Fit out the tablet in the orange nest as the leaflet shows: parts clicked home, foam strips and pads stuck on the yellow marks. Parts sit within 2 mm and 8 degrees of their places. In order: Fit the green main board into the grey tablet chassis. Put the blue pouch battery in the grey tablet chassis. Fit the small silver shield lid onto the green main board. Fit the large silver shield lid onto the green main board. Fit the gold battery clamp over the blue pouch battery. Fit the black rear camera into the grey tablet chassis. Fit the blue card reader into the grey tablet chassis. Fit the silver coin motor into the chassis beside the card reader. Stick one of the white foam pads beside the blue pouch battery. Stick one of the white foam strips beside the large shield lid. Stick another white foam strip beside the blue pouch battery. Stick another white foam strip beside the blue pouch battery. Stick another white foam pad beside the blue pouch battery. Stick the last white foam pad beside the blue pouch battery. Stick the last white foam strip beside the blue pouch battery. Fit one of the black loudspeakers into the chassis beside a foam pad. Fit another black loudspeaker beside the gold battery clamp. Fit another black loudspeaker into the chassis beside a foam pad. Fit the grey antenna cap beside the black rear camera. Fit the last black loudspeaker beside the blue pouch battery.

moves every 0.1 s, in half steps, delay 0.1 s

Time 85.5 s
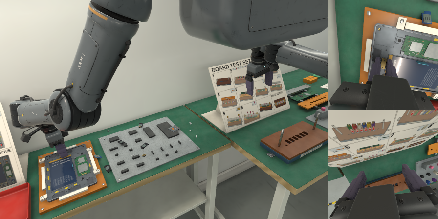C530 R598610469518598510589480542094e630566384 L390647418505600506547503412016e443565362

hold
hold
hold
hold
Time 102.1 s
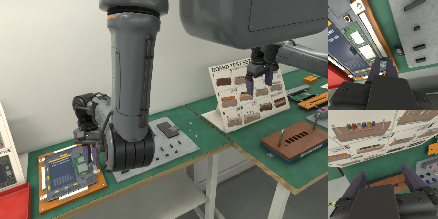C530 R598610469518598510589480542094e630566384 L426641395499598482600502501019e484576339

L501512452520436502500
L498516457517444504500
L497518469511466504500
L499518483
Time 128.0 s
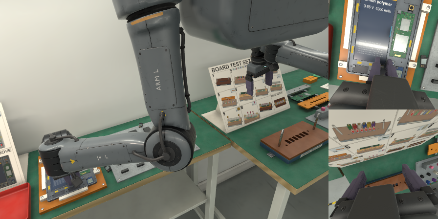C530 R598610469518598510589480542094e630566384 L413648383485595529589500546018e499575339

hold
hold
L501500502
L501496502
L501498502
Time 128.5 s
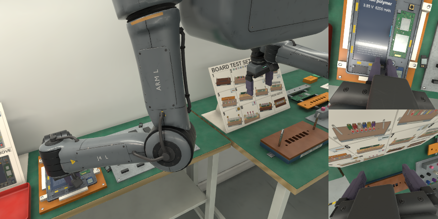C530 R598610469518598510589480542094e630566384 L413647383485595529589500546018e499575339

hold
L499502498
hold
L500500500
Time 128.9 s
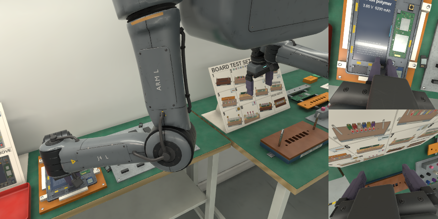C530 R598610469518598510589480542094e630566384 L413648383485594529589500546018e499575339

hold
L500500500500500500490
hold
hold
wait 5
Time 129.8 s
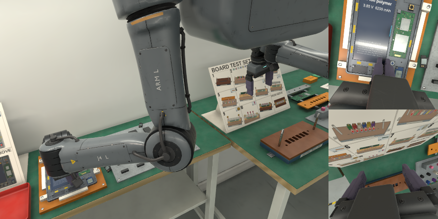C530 R598610469518598510589480542094e630566384 L413648383485594529589500546008e499575339

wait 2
L500498500
L500496500
L500496500500502500500
L499500498500504500500
L499502498500504500500
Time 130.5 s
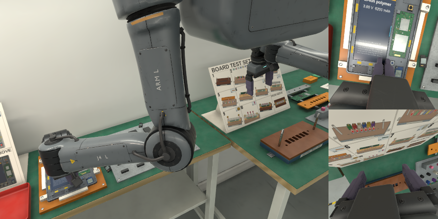C530 R598610469518598510589480542094e630566384 L413647383485594529589501545008e499575339

L499504498500502500507
hold
L500502500
hold
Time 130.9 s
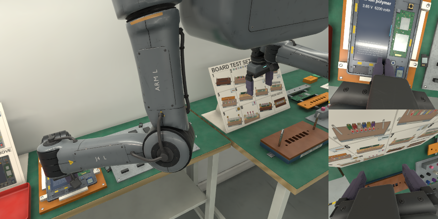C530 R598610469518598510589480542094e630566384 L413648383485594529590501544008e498575339

hold
hold
L500498500
L500492500
L500488500499500498500
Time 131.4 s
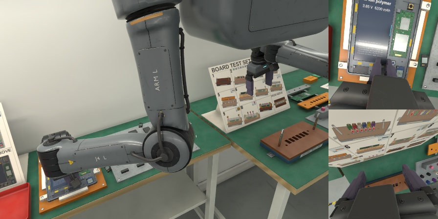C530 R598610469518598510589480542094e630566384 L413647383485594529590501544015e498575339

L500492503489500493500
L498498504478500490500
L498502504474500488500
L498502501476500487500
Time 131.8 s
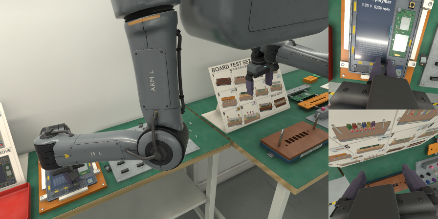C530 R598610469518598510589480542094e630566384 L413646384490598519590501544015e495576341

L500504500485500492500
L500504500
hold
hold
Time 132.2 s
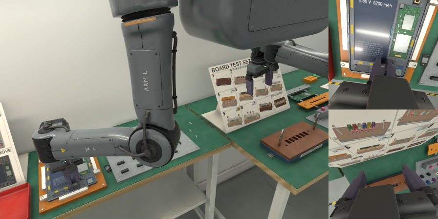C530 R598610469518598510589480542094e630566384 L413647383495599510590500544015e490577344

L498500501
hold
hold
hold
L500500500499500498485
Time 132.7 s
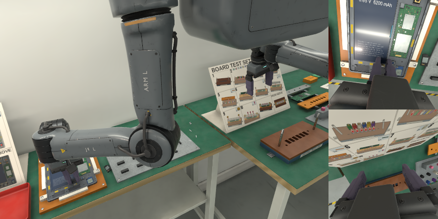C530 R598610469518598510589480542094e630566384 L413647383495599510590500544015e490577344

hold
hold
hold
hold
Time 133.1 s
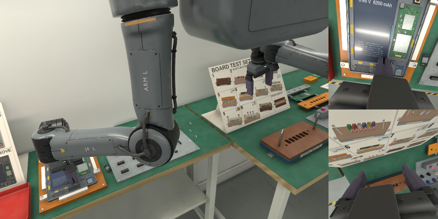C530 R598610469518598510589480542094e630566384 L413647384496599509590500544000e490577345

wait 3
L500502500
L500504500
L500506500
L500506500
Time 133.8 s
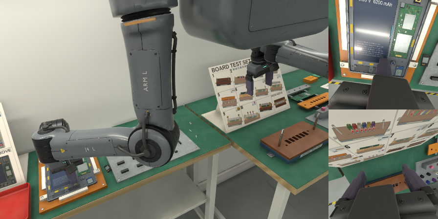C530 R598610469518598510589480542094e630566384 L413647383496599509590500544000e490577344

hold
hold
hold
L501494502
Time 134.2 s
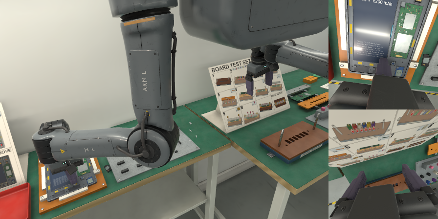C530 R598610469518598510589480542094e630566384 L413648383496599509590500544000e490577344

L501484502500500500521
L498480501
L497482500
L500488500
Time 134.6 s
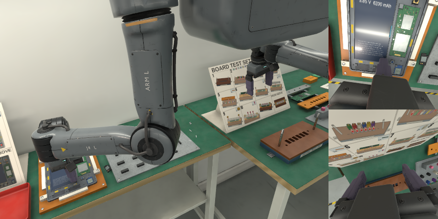C530 R598610469518598510589480542094e630566384 L413645384496599509590500544000e491577347

hold
hold
L499500498
hold
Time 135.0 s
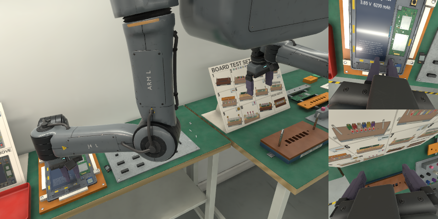C530 R598610469518598510589480542094e630566384 L413643384496599509590500544021e491577349

hold
hold
L524496513500504500492
L550492528498508501500
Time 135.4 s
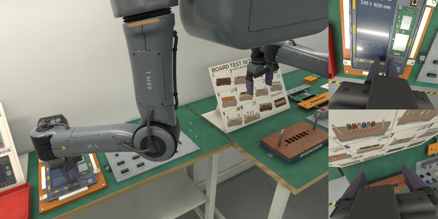C530 R598610469518598510589480542094e630566384 L413643384496599509590500544021e491577349

L579494544497510500500
L596496552496512498500
L603498557499514498500
L603500557499514498500
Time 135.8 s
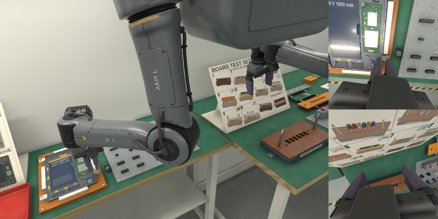C530 R598610469518598510589479542094e630566384 L432642394497600507593501536013e500576344

L602502558499514498500
L600502560499514498500
L602500558499514498500
L603500557497514497500
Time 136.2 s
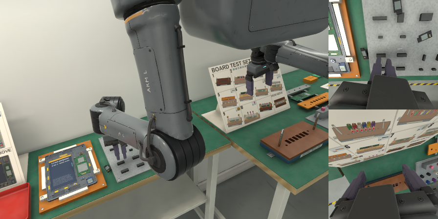C530 R598610469518598510589480542094e630566384 L457642408498600505597501525013e498573330

L603500557497516497500
L602500558497516500500
L602500558497514500500
L602502558499514498500
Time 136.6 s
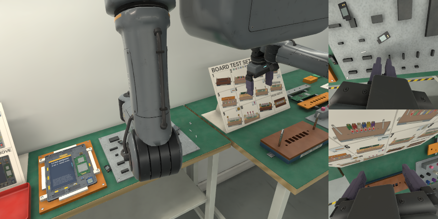C530 R598610469518598510589479542094e630566384 L477642419499600503599501515013e490574330

L603500560499514498500
L603500557497514500500
L603500557496514498500
L602502558497514497500
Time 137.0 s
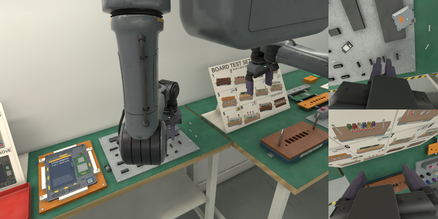C530 R598610469518598510589479542094e630566384 L500642432499600501600501504013e484577342

L602508558499512498500
L598514554500508500500
L576516543
L550514528
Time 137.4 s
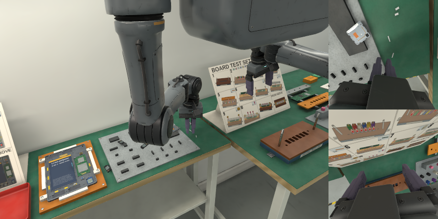C530 R598610469518598510589479542094e630566384 L521644444499600500600501496013e487578360

L524508513
hold
hold
hold
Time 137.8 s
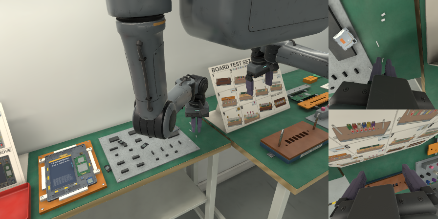C530 R598610469518598510589480542094e630566384 L526646447500600500600500497013e489577367

hold
L502514499
L502528499500502500500
L500528500
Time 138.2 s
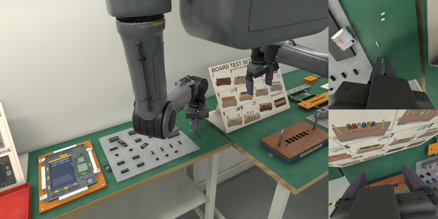C530 R598610469518598510589480542094e630566384 L526648447500600500600500496013e489577367

L498520501
L500516500
L500512500
L500506500
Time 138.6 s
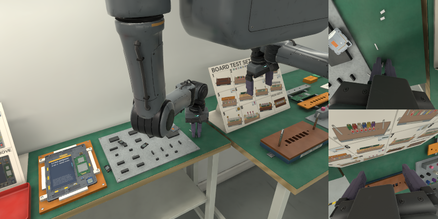C530 R598610469518598510589480542094e630566384 L526652447500600500600500496013e488577368

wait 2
L500504500500500500497
L500502500
hold
L500502500500500500497
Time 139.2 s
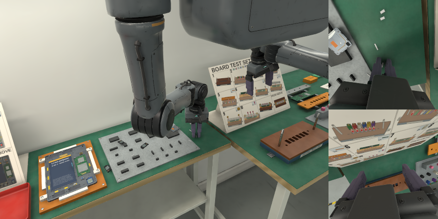C530 R598610469518598510589480542094e630566384 L526652447500600500600500496010e488577368

hold
L500502500500500500497
hold
hold
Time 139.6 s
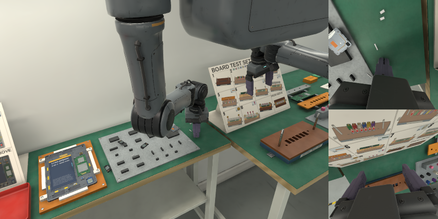C530 R598610469518598510589480542094e630566384 L526653447500600500600500496002e488577368

L500494500
L500484500
L500472500500500500509
L500468500
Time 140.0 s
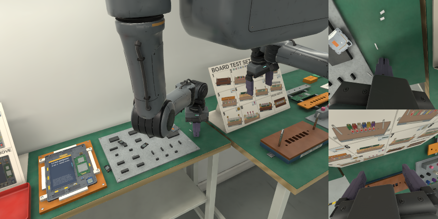C530 R598610469518598510589480542094e630566384 L526651447500600500600500496001e488577368

L500478500
L500492500
hold
hold
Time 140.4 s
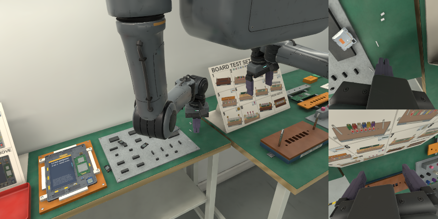C530 R598610469518598510589480542094e630566384 L526646447500600500600500496002e489577366

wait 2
L477492491500496500500
L449482480500492500500
L420486468500488500500
L401492460500484500500
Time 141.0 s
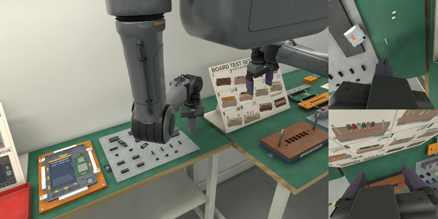C530 R598610469518598510589480542094e630566384 L519644444500600500600500500002e488577362

L393496460500482500500
L391500458498484501500
L391502458498484501500
L393500460501482502500
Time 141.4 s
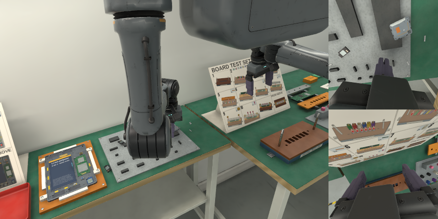C530 R598610469518598510589480542094e629566384 L495643435501600500599500512002e487577348

L394500458501482502500
L391500458498484501500
L393500460498484501500
L393500460498482501500e517500504
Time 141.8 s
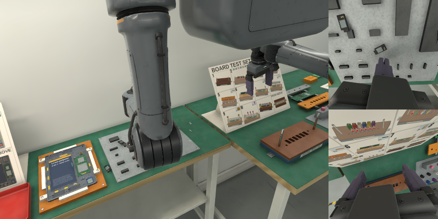C530 R598610469518598510589480542094e630566384 L468643424500600500596500527002e493576340

L391500458498482501500e513502515
L391500458500484500500e509504524
L393500460501484502500
L393500460500484503500
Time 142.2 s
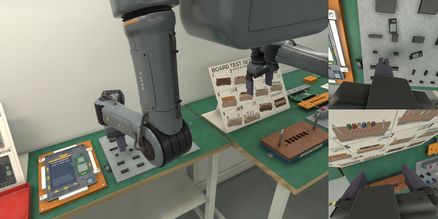C530 R598610469518598510589480542094e630566384 L447643416501600500593499538002e495576343

L391506458498486501500
L396510460500490500500
L419512469
L445510478498498501500
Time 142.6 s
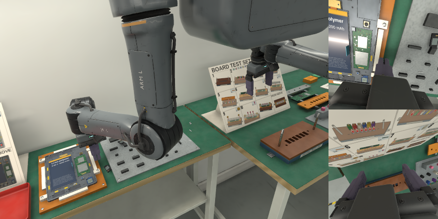C530 R598610469518598510589480542094e630565384 L423645406501600500589499546002e489577352

L473506489
hold
hold
hold
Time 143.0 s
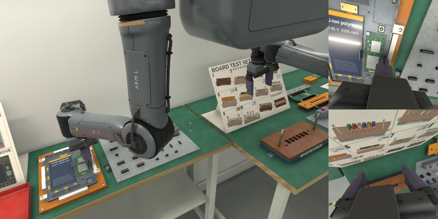C530 R598610469518598510589480542094e630565384 L419646405500600500589500546002e486577352

L500504500
L500508500
L500508500
L500506500502500499511
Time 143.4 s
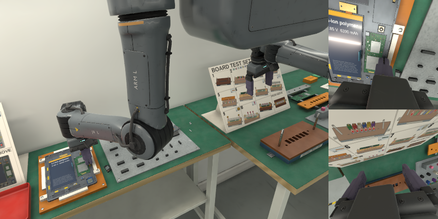C530 R598610469518598510589480542094e630566384 L419647405500600499589500546002e486577351

hold
hold
hold
hold
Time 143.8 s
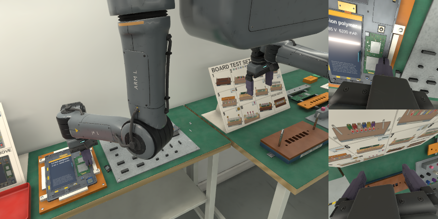C530 R598610469518598510589480542094e630566384 L419648405501600500589499546013e485577351

hold
hold
L500496500
L500492500498504501510
L502492499497520500500
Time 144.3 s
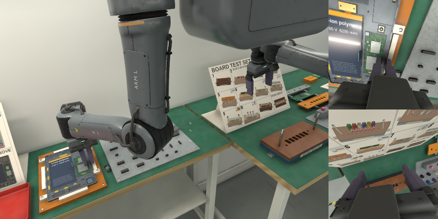C530 R598610469518598510589480542094e630566384 L419647405500600500589500546020e486577351

L500496497493540498500
L499498496489560496500
L498498494486574499500
L496498493484580500500
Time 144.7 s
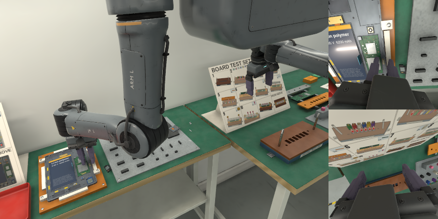C530 R598610469518598510589480542094e630566384 L419646404500600492600501504023e480577351

L497500490484580500500
L495498494485582504500
L493498495485582507500
L493498495486580509500
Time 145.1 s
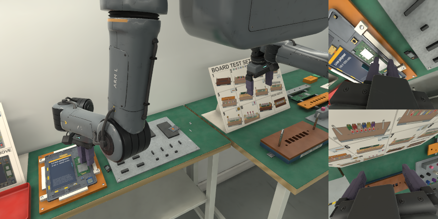C530 R598610469518598510589480542094e630566384 L419646403490598484587501451023e473576347

L493498498489578509500
L496498498492562506500
L497500497495542504500
L500504500500520503500
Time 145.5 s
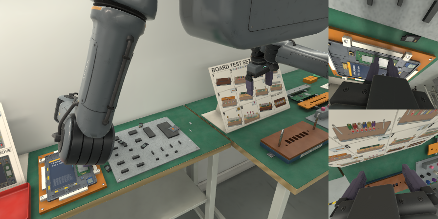C530 R598610469518598510589480542094e630566384 L417645402475596486548499412023e454568335

L500506500501506502500
hold
hold
hold
L501500502500500500477
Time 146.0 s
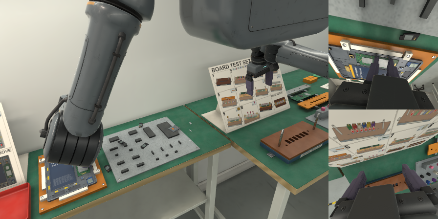C530 R598610469518598510589480542094e630566384 L417646402474596487546500411023e452566334

hold
L498500501
hold
hold
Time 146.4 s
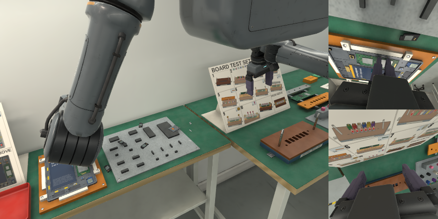C530 R598610469518598510589480542094e630565384 L417646402474596487546500411003e452567334

hold
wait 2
L500504500
L500506500
L500506500
